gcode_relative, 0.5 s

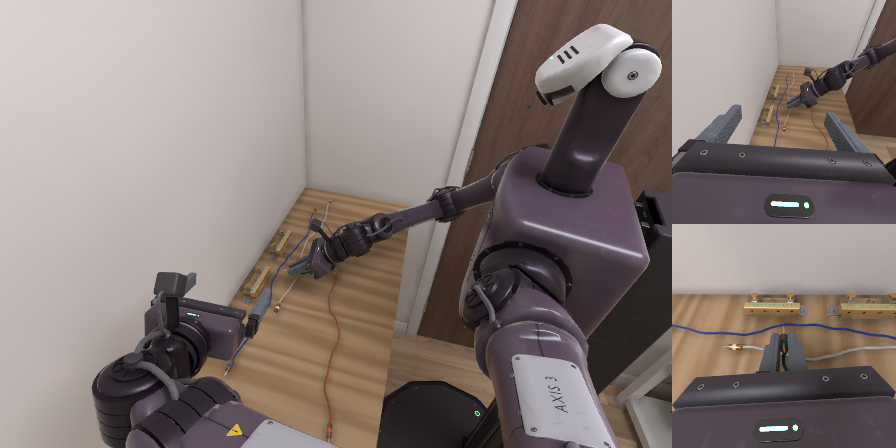R 554 57 66, 74 29 -61, 37 -93 0, 10. L 458 351 328, 36 -87 -33, -93 -35 -10, 110. Base. Camera 153 578 730, 37 -70 -61, -87 -49 3

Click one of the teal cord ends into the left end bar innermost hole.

T1 G91 G1 X38.4 Y7.1 Z-30.1 A0.0 B-0.2 C-5.2 S0.0
T2 G91 G1 X0.5 Y0.4 Z-0.3
